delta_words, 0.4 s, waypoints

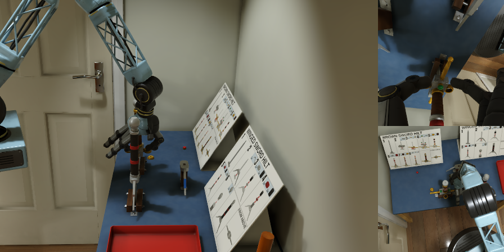R -162 676 1402, -13 96 25, -94 -4 -33, 40, tips 0 -33 158, 30 124 157, 0 30 161, -30 124 157. Camera 791, 2 37 93, 100 -4 0

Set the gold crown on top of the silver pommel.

R right 43 up 1 away 30 tipnear 1 ccw 35 close 1t500499500i500500500m500500500r500499500
